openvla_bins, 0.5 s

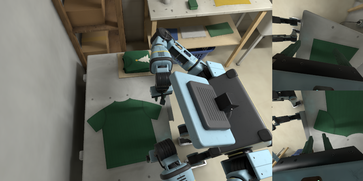R 135 45 1062, 3 47 88, -98 20 -7, 32. L 117 330 910, 2 47 88, -98 19 -8, 110. Base. Camera 1940, -3 -48 -88

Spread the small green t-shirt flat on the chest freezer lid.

130 142 150 128 128 128 73 127 134 153 128 128 128 148 128 128 128
